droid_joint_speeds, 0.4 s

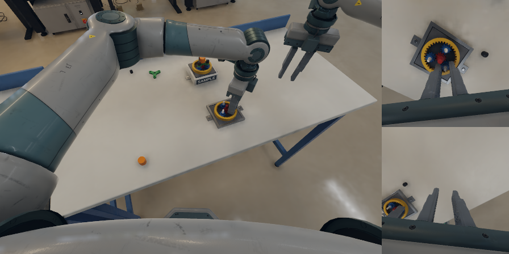R joints 93 51 -89 97 -88 93 -117, 628 -340 137, 0 0 -100, -31 -95 0, 32. L joints 87 -4 -97 83 88 -83 149, 549 -153 38, 0 0 -100, 88 -47 0, 19. Torso joints 731. Base. Camera 126 -1 562, 54 1 -84, 2 -100 0

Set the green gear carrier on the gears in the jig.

[-0.01, 0.00, 0.00, 0.00, -0.01, -0.01, 0.00, 0.75, 0.14, 0.02, 0.09, 0.03, 0.13, -0.10, -0.01, 0.85, 0.007, 0.000, 0.000, 0.000]
